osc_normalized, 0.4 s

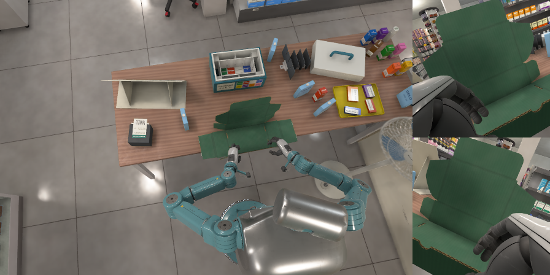R 455 -99 872, 22 43 -88, 97 3 26, 30, tips 15 24 125, 21 69 125, 4 69 126. L 451 79 870, 25 -41 -88, -97 -3 -26, 30, tips 15 -25 124, 21 -70 125, 4 -69 125. Base. Camera 134 309 2278, 29 -5 -96, -15 -99 0

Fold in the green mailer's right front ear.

[-0.035, -0.067, 0.181, 0.000, 0.000, 0.000, 0.38, 0.000, 0.000, 0.000, 0.000, 0.000, 0.000, 0.000, 0.000, 0.000, -0.042, 0.070, 0.179, 0.000, 0.000, 0.000, 0.38, 0.000, 0.000, 0.000, 0.000, 0.000, 0.000, 0.000, 0.000, 0.000, 0.000, 0.000, 0.000]
